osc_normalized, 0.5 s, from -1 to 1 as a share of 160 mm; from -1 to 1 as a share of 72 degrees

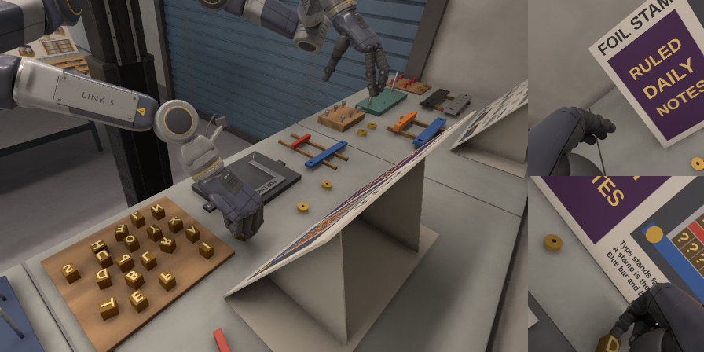R 536 -138 872, 0 0 -100, 96 29 0, 8, tips 15 30 124, 15 63 125, 6 44 72, -10 40 64, -21 39 57. L 543 188 1089, 0 0 -100, -100 0 0, 96, tips 15 12 123, 21 -106 124, 4 -106 125, -13 -107 122, -28 -104 102. Base. Camera 826 -433 1305, -51 63 -59, 75 66 5

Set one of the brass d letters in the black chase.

[-0.021, 0.038, 0.214, 0.000, 0.001, 0.116, 1.00, 0.000, 0.000, 0.000, 0.000, 0.000, 0.000, 0.001, 0.001, -0.024, 0.000, 0.000, -0.020, 0.001, 0.006, -0.023, 0.000, 0.000, 0.000, 0.000, 0.000, 0.000, -1.00, 0.000, 0.000, 0.000, 0.000, 0.000, 0.000, 0.000, 0.000, 0.000, 0.000, 0.000, 0.000, 0.000, 0.000, 0.000, 0.000, 0.000, 0.000]
